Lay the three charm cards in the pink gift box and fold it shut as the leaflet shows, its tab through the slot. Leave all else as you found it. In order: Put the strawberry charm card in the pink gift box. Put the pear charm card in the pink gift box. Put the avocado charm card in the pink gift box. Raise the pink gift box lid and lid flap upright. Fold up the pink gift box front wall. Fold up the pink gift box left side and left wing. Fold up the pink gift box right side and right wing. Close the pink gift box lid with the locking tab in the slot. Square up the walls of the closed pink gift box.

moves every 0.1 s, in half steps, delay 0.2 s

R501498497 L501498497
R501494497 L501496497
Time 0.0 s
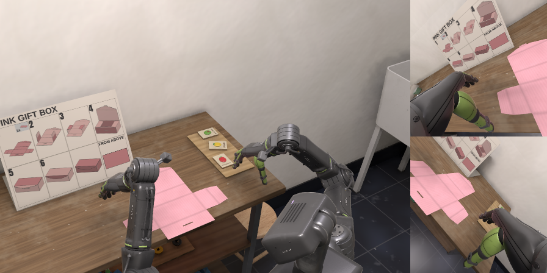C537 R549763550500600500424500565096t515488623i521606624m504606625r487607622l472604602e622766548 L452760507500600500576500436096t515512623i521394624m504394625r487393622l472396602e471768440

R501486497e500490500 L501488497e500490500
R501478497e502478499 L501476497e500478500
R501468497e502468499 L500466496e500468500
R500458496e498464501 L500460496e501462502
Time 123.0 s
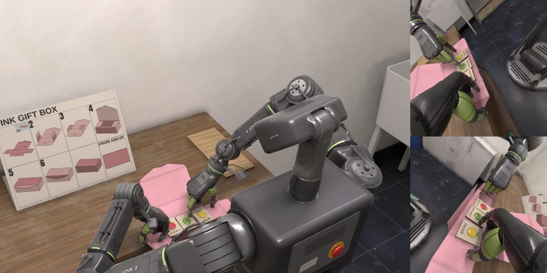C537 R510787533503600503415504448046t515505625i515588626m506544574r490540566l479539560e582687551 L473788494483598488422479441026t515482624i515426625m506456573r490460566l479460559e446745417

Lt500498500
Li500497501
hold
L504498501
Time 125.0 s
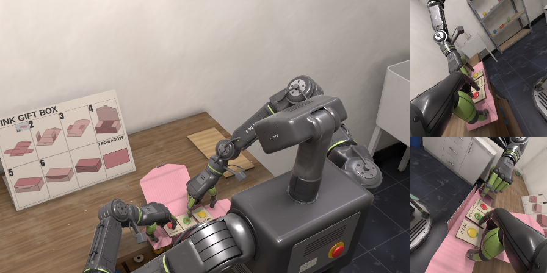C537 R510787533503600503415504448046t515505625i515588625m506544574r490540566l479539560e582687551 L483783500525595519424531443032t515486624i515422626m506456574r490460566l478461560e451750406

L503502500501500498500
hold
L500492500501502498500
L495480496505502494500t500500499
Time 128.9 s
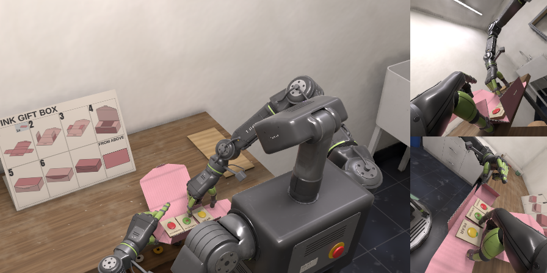C537 R510787533503600503415504448046t515505625i515588625m506544574r490540566l479539560e582687551 L480774501541551575475586455073t515514623i515394624m506456574r490460566l478461560e477767387

L520484526508522493500t500497501e483506550
L525490527507518495500e493510548
L530496526505510497500e503512535
L533502523
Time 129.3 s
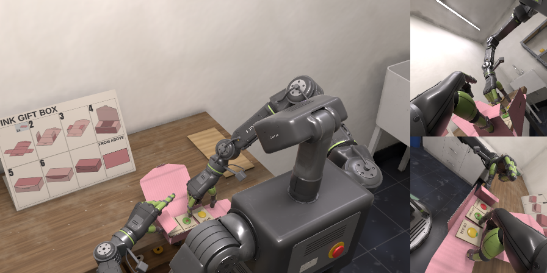C537 R510787533503600502415504448046t515505625i515588626m506544574r490540566l479539560e582687551 L484768506558543569472590467073t516513623i515394624m506456574r490460566l478461560e472768398

R507514498 L528508517500502500500
L520508510
Ri500499500 L511504506
hold
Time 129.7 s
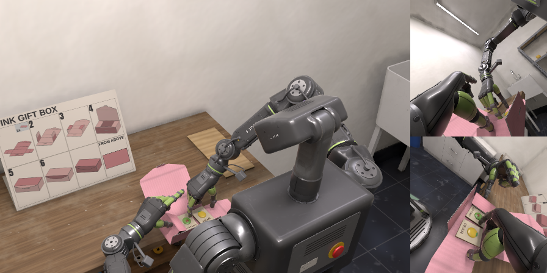C537 R510787533503600502415504448046t515505625i515588626m506544574r490540566l479539560e582687551 L490769511562541567472591470071t515512623i515394624m506456574r490460566l478461560e473771404

hold
L501498498t500499500
L491494493
L478488486500498500500
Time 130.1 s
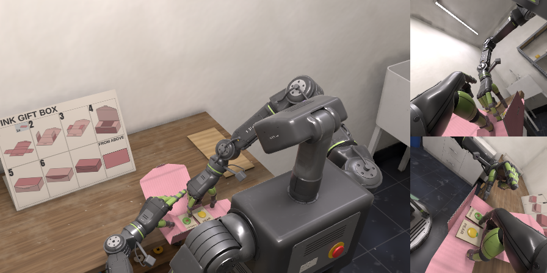C537 R510787533503600503415504448046t515505625i515588625m506544574r490540566l479539560e582687551 L491770512562541566472591470071t515512623i515394624m506456574r490460566l478461560e474771405

L468488475499494502500
L465490467495488503500t500501499
Ri501499500 L462496460488480509500t500502500e488472435
L465500457482474514500e483458421
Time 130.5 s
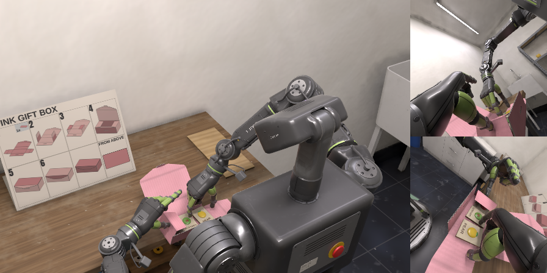C537 R510787533503600502415504448046t515505625i515588625m506544574r490540566l479539560e582687551 L487768509561542568472591469070t515510623i515394624m506456574r490460566l478461560e473770401

L471498459478476516500
L477496467478482516500
L488498483487492510500
hold
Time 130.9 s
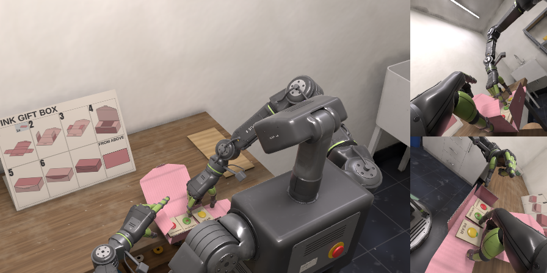C537 R510787533503600503415504448046t515505625i515588625m506544574r490540566l479539560e582687551 L478768500545556570471583453072t515512623i515394624m506456574r490460566l478461560e469761386

R507514501
Ri500499501
hold
R507516498
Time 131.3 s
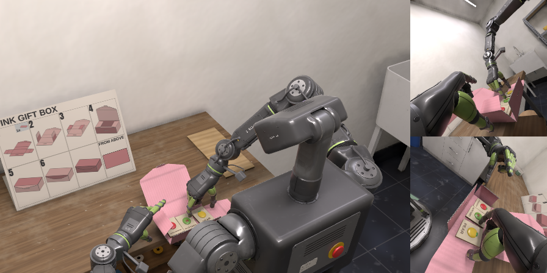C537 R510787533503600503415504448046t515505625i515588625m506544574r490540566l479539560e582687551 L476768498540562568469579447072t515512623i515394624m506456574r490460566l478461560e467757382

R506512499t500506500i500491501 L502496501497498500500t500488502i500506502
R506500499t500511500i500488500 L503492502492494504500t500483502i500512502
R510486500t500511500 L504488501484490508500i500512501
R519472502499500502500t500503500i500491500 L506482502474486510500t500490500i500511500
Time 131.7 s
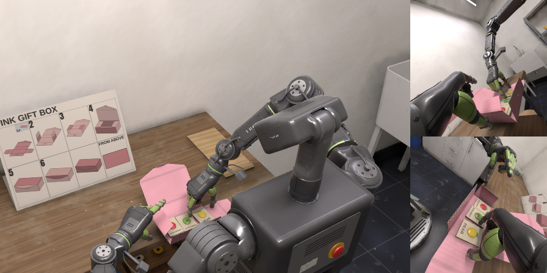C537 R510787533503600503415504448042t515508625i515587626m506544574r490540566l479539560e582687551 L476768498538563568469578445063t515505624i515398625m506456574r490460566l478461560e467756382

R528460504497502508500t500509499i501493499m500500499r500500499l500500499 L508478503469484511500t500491499i500510499
R534464509496502512500t500498500i500499500m500500501r500499500l499500500 L510478503470484512500t500489500i500511500e421378514
R534478509496502512500t500500499i500498500m500500501r500500501l500499500 L508480503477486510500t500489500i500512500e440394522
R534490509494502511500t500499500i500502500r500500501l500500501 L508484503482490506500t499500500i500502500
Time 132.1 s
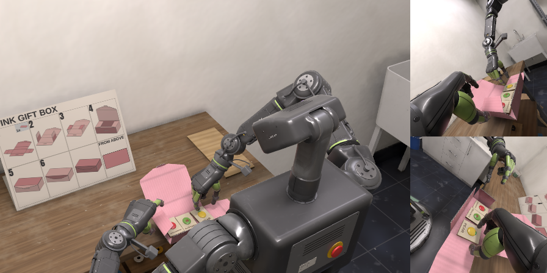C537 R514781534501600501414501448025t515519624i515573625m506544573r490540565l479539559e587683552 L477765498526578556471562427040t515490625i515414625m506456574r490460566l478461560e454740380

R534492509493504512500t500502500i500501500l501500500 L507486501482492506500t500491499i501510499m500500499r500500499l501499499e477454520
R537494508493504512500 L506488499482490506500t500498500i500505500m499500500r500500501l501500500e488480516
R537494508493502512500 L504486501483488505500t500497500r500500501
R545494510490502515500 L508488506478486506500t500495499i500505499m500500501
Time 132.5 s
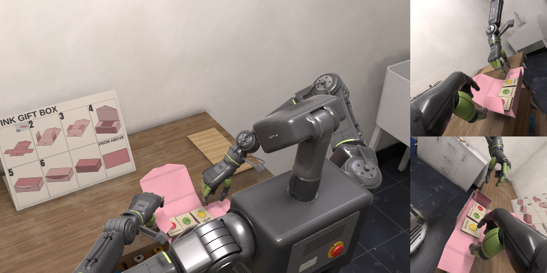C537 R521779535491600496414491450027t515518624i515575625m506544575r490540566l479539560e602686555 L477763498517587546474549417026t515481624i515425625m506456574r490460565l479461559e444722384

R569494519486506525500 L515488517465476508500t501482496i502517496m501500498r500500497l500500498e489546563
R582496521485508529500 L528490529458464508500t500497500i500503500m501500500r499500500l500499500e483556609
R569498519488506521500 L541496545458456505500t500505501i499494501m500500501r500500501e493572655
R540498511493502512500 L549508551460452502500i499491502l500500501
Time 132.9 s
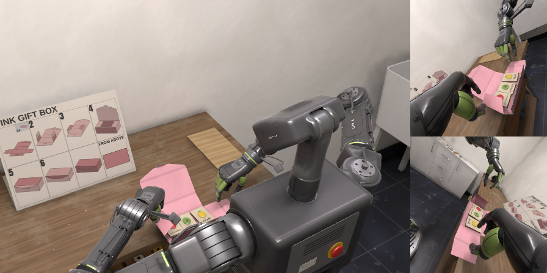C537 R533778538477596488415474454026t515518624i515575625m506544575r490540566l479539560e623696555 L479761500507596528486529405009t515470623i516437623m506457573r490460565l479461559e443727391

R515498504 L552516553461452498500
L549522548464454497500
R498498496500500500500 L542536538473462499500
L534550524481470498500
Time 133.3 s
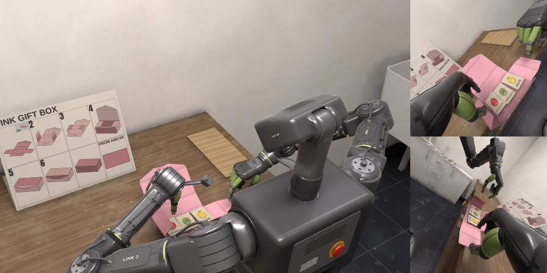C537 R540778540468593484417464457026t515518624i515575625m506544575r490540566l479539560e638704550 L489764511503600500521500402021t515478624i515428625m506457574r490460566l479461560e445742427

L521562512488480499500
L512566504494486498500
L504560501498492499500
R498498499 L503546500500496500500
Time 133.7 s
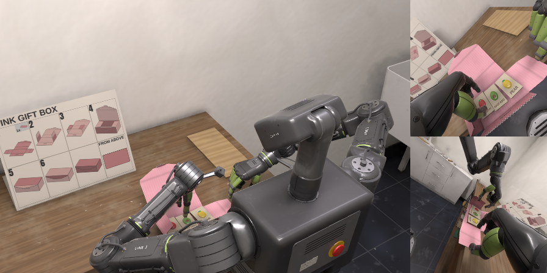C537 R540778540468593484417464457026t515518624i515575625m506544575r490540566l479539560e638704550 L495776516505599488540487409022t515479624i515428625m506457574r490460566l479461560e454748445

L501530498
L501514498
L500504497
L500500497
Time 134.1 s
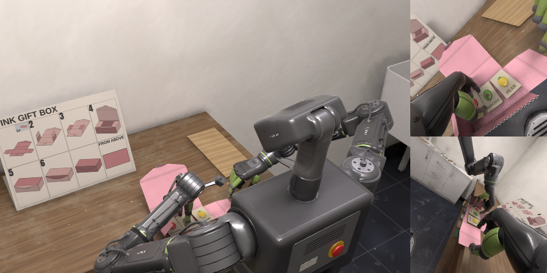C537 R540778540468593484417464457026t515518624i515575625m506544575r490540566l479539560e638704550 L495785516506599487543486411022t515479624i515428625m506457574r490460566l479461560e457753443

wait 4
R498498496 L498498496
R497498495 L497496495
hold
hold
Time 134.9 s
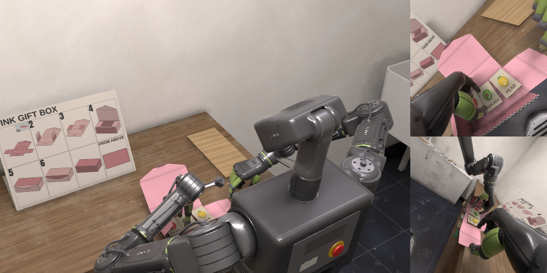C537 R540778540468593484417464457026t515518624i515575625m506544575r490540566l479539560e638704550 L495785516506599488543486411022t515479624i515428625m506457574r490460566l479461560e457753442

hold
L501502498
L500506497
L500510497
L500512497
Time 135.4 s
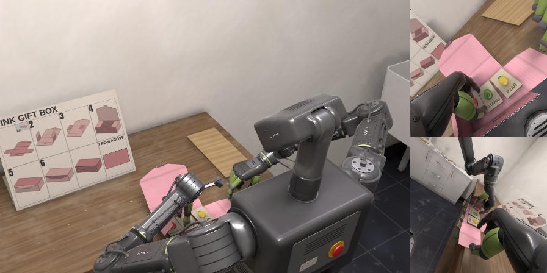C537 R540778539468593484417464457026t515518624i515575625m506544575r490540566l479539560e638704550 L495785516506599488543486411022t515479624i515428625m506457574r490460566l479461560e457753442

L500512497
L501514496
Li499498501
Li499497501
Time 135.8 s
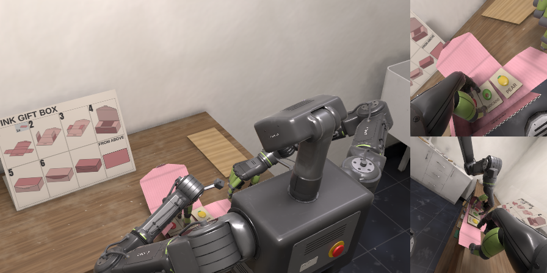C537 R540778539468593484417464457026t515518624i515575625m506544575r490540566l479539560e638704550 L495787516505599489543487411021t515479624i515429625m506457574r490460566l479461560e457754441

Li499496501
hold
Li500495501
R500504497 L501514493i500494501
R501518493499500502500
R502534491 Li500493502
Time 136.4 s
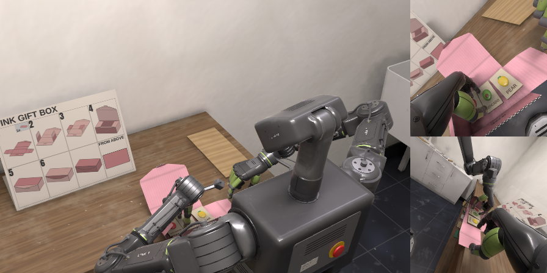C537 R540778539468593484417464457026t515518624i515575625m506544575r490540566l479539560e638704550 L495787517505599490543488411020t515479624i515430625m506457574r490460566l479461560e457754441

R502544491500502503500
R499544489 Li500492502
R497536490500500500500
R492524494501500498500 L501512493i500491501
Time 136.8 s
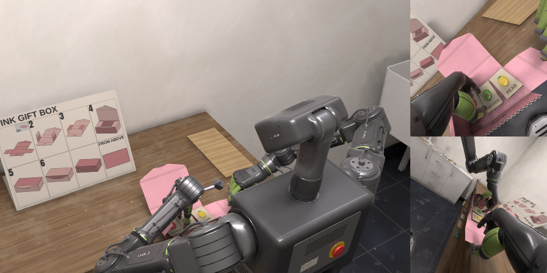C537 R540786538467593483417463458026t515518624i515575625m506544575r490540566l479539560e637710550 L495787517505599490543489411020t515479624i515430625m506457574r490460566l479461560e457754441

R486514492
R483504486502500494500 Li499491501
R483496486507500485500 L501512496i499491501
R483490486513498474500 Li499490501
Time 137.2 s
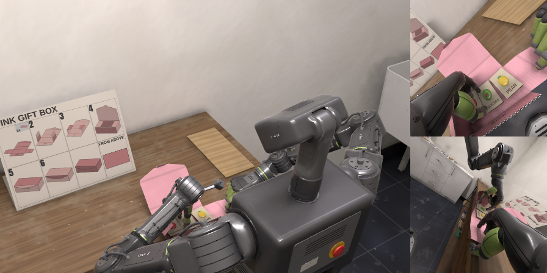C537 R538791536468593484417464458026t515518624i515575625m506544575r490540566l479539560e634714551 L495787516505599490543488411021t515479624i516429625m506457574r490460566l479461560e457754441

R484488485516498464500
R485488486517500462500
R489490491515500468500e397410498 Li499489501
R492492491513498474500t500501500e425444492
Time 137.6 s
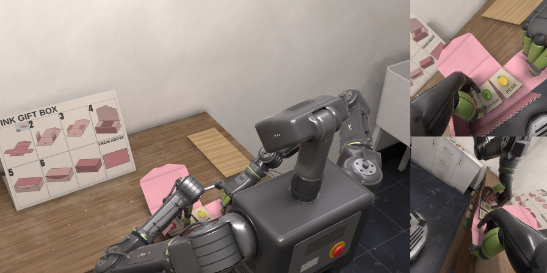C537 R535790534488599493412487455028t515517624i515575625m506544575r490540566l479539560e620699556 L495787516505599489543488411021t515479624i515429625m506457574r490460566l479461560e457754441

R490494490511498476500t500506500i500496500m500500499r500500499e441464492
R490494490513500474500t501511499i501492499m500500497r500500497l500500498e440468489
R489494489513500474500t501514498i501489498e435466485 Li499488501
R490494490509500482500t501509499i500495499m500500497r500500497l501500497e451476487
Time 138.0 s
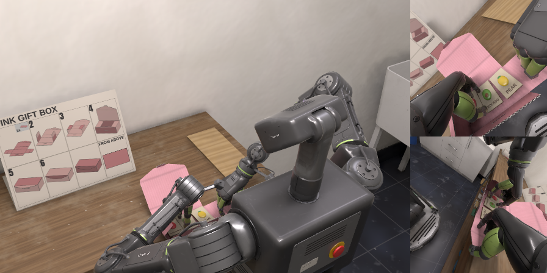C537 R534788534508600504411509454027t514516625i515573625m506544574r490540566l479539559e602685554 L495787516505599489543488411021t515479624i515429625m506457575r490460566l479461560e457754441

R494496495t501497500i499508501m500500502r500500502l500500502e479490494 Li500488501
Rt500493501m500500502r500500502l500500502
Rt500493501m500500502r500500502 Li499488501
Rt500496501i499505501m500500501r500500501 Li499488501
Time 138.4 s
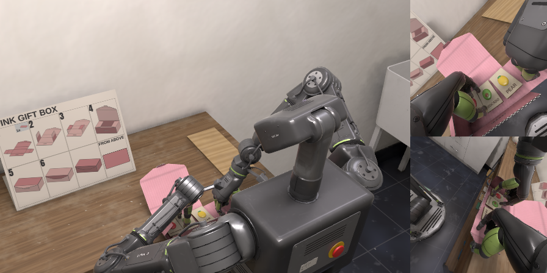C537 R533787533518598509413521456021t515521624i516570625m506544572r490540565l479539558e593680552 L495787516505599489543488411021t515479624i515428625m506457575r490460566l479461560e457754441

Rt500498500
R500500500
R502502501t500501500i500503500 Li499487501
Rt500502500i500502500
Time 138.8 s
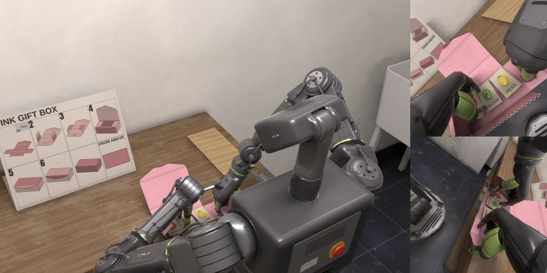C537 R533787533518598509413520456029t515515625i515575626m506544574r490540566l479539559e593680552 L495787516505599489543488411021t515479624i515428625m506457575r490460566l479461560e457754441

R500500500t501503500
hold
Rt501503500
Rt500504500
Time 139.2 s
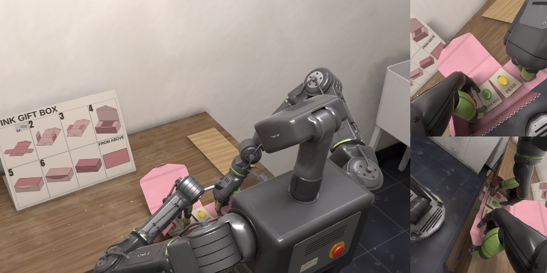C537 R533787533518598509413520456029t515516625i515576626m506544574r490540566l479539559e594680552 L495787516505599489543488411022t515479624i515428625m506457575r490460566l479461560e457754441

R497498498499500502500t500501499i500504499
R492492494498500506500
R486486492495500513500i500501500 Li499487501
R483480489490500523500
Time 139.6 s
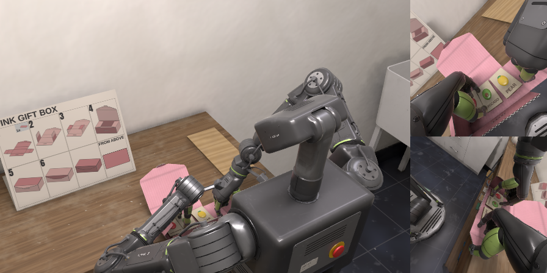C537 R533787533517598508412519455030t515516624i515578625m506544574r490540566l479539559e594681552 L495787516505599489543488411022t515479624i515428625m506457575r490460566l479461560e457754441

R483480489485500532500 Li499486501
R483482492482500536500i500499500
R483488492480502538500
R482496494481502541500
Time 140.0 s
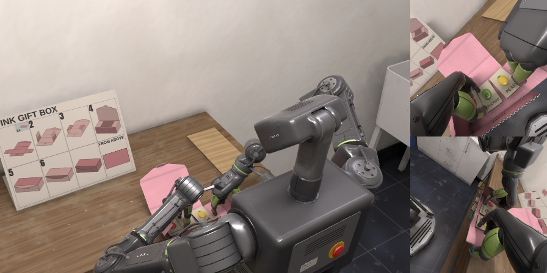C537 R528783530498600499411498454031t515515624i515578625m506544574r490540566l479539559e605688555 L495787516505599489543488411022t515479624i515428625m506457575r490460566l479461560e457754441

R484504495482502539500t500503500
R490512497485502532500
R494512498490502523500t499504500
hold
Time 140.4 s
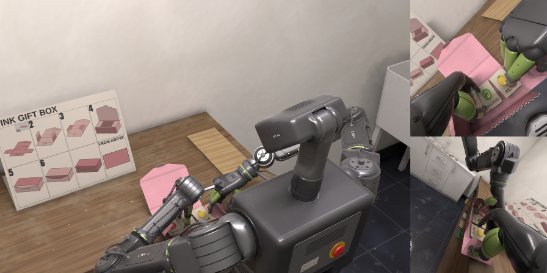C537 R524783527470594485416467457032t516514624i515578625m506544574r490540566l479539559e624713554 L495787516505599489543488411022t515479624i515428625m506457575r490460566l479461560e457754441

Rt499503501
hold
R500496500498500503500 L500512497
R505484504497500508500
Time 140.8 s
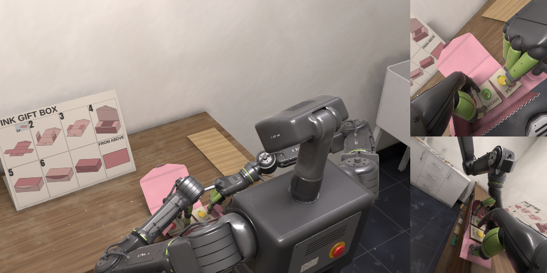C537 R523784527464591482419460459029t515517625i515578625m506544574r490540566l479539559e629722551 L495787516505599489543488411022t515479624i515427625m506457575r490460566l479461560e457754441

R512472507495500509500
R517462508495500513500t500500499
R525464514491500518500
R538474522487500523500t500498499
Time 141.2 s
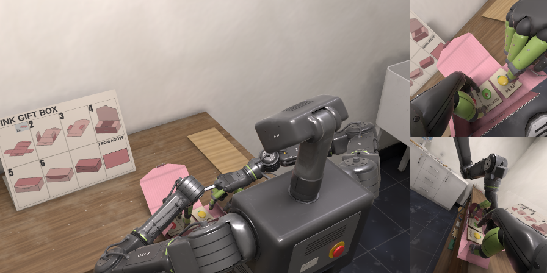C537 R525780528459589479421454460028t515518625i515578625m506544574r490540566l479539559e632724550 L495787516505599489543488411022t515479624i515427625m506457575r490460566l479461560e457754441

R545482527489500524500t500498500 Li499487501
R540486526490500523500
R528490519492500517500
R511496509
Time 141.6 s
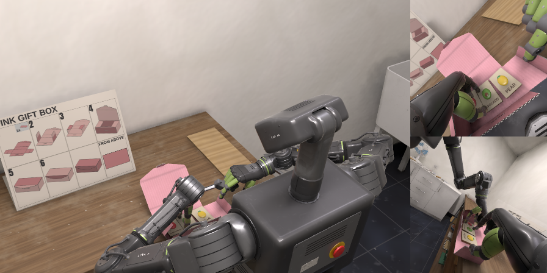C537 R533774532444578472430438464030t514516624i515578625m506544574r490540566l479539559e644729543 L495787516505599489543488411022t515479624i515427625m506457575r490460566l479461560e457754441

R502500501499500502500 Li499488501
hold
R498500499
hold
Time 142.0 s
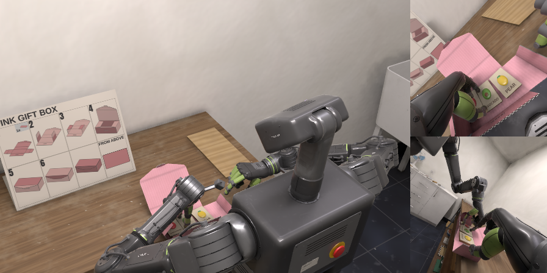C537 R535773534440574470434433466030t514516624i515578625m506544574r490540566l479539559e647730540 L495787516505599489543488411022t515479624i515427626m506457574r490460566l479461560e457754441

hold
R502504497498514506500t501488500i500512500
R505510494495530513500t501476500i500523500
R508516493495542519500t501477499i501522499
R508524493496548522500t500484498i501514498e541546438
R501538493496544525500i500505498 Li500488501
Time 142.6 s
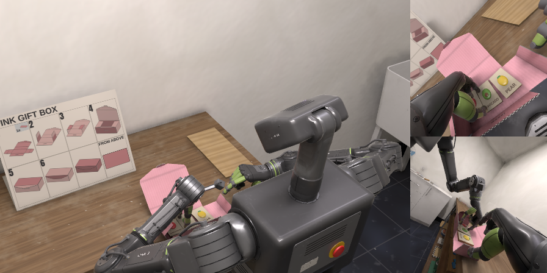C537 R536774533433570475434429475049t515504625i515591626m506544574r490540566l479539559e651733536 L495787516505599489543488411022t515479624i515427626m506457574r490460566l479461560e457754441

R491546495497534526500 L497512498
R478534496499522517500 Li500489501
R466514491499510507500i500501500 L498512499
R462502490
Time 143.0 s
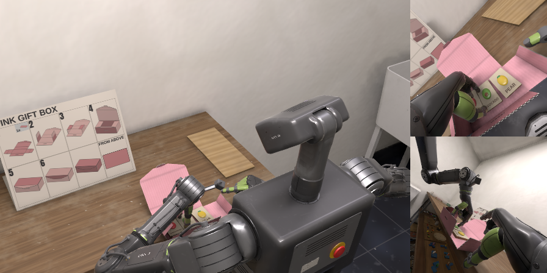C537 R535781533417556496444417498071t515488623i515605624m506544574r490540566l479539559e656747521 L495787516505599489543488411022t515479624i515427626m506457574r490460566l479461560e457754441

R463498492
R477484494 Li499490500
R488470496
R491464498500496503500
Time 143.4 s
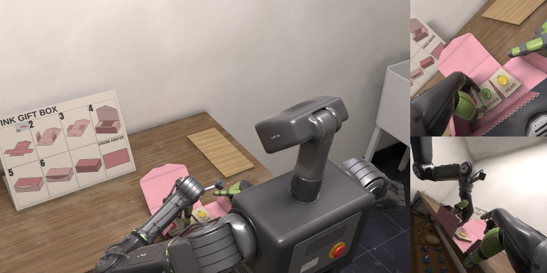C537 R528783531415553500447415500072t515488623i515606624m506544574r490540566l479539559e651755518 L495786516505599489543488411022t515479624i515427626m506457574r490460566l479461560e457754441

R488462499501492506500
R484464500499484507500
R480468502500478510500t500502501
R476474502499476512500
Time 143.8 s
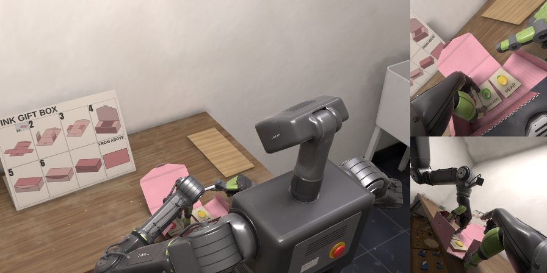C537 R525776530414551497449414499074t515486622i515606624m506544574r490540566l479539559e650753521 L495787516505599489543488411022t515479624i515427625m506457574r490460566l479461560e457754441

R471480498497476510500t500503501 Li500491501
R467484494497478510500 L498512496
R463490492498482509500
R464498487499490504500 L500512497
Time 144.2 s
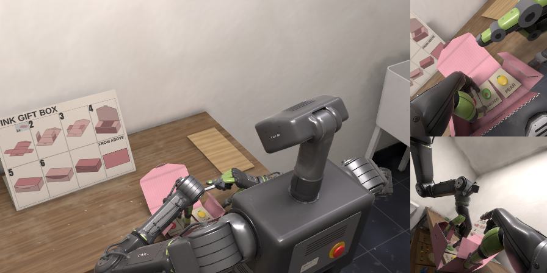C537 R520770530412545482456410491073t515487623i515606624m506544574r490540566l479539559e643750530 L495787516505599489543488411022t515479624i515427625m506457574r490460566l479461560e457754441

R467502484500496503500
R472506483
R480508487 Li499491501
R489506494
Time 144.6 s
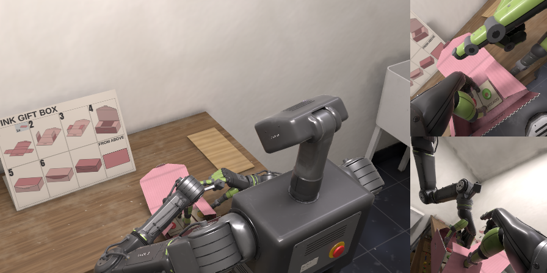C537 R513769527413540473461409488071t515488623i515606624m506544574r490540566l479539559e635753533 L495787516505599489543488411022t515479624i515427625m506457574r490460566l479461560e457754441

hold
hold
R502498501t499500500
R512494507
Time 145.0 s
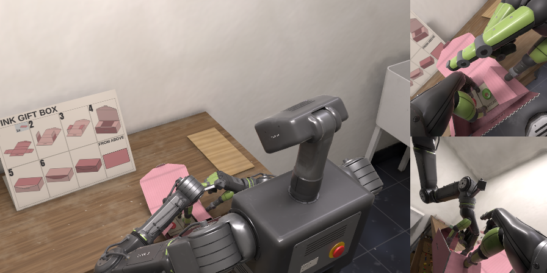C537 R510770525413540473462409488071t515489623i515606624m506544574r490540566l479539559e632755533 L495787516505599489543488411022t515479624i515427625m506457574r490460566l479461560e457754441

R523488513
R535488517500506497500
R545490517501512493500 Li499491502
R551496512502520484500t500499500 Li499491502
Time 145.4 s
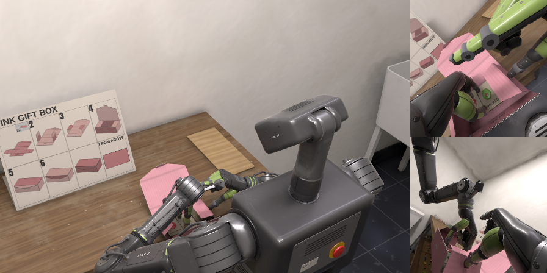C537 R513769527413540473461409488071t515489623i515606624m506544574r490540566l479539559e635753533 L495787516505599489543488411022t515479624i515427625m506457574r490460566l479461560e457754441

R551498509506524477500t501499500
R545498507505522474500
R536498506503516474500
R520500503501508483500 Li500491500
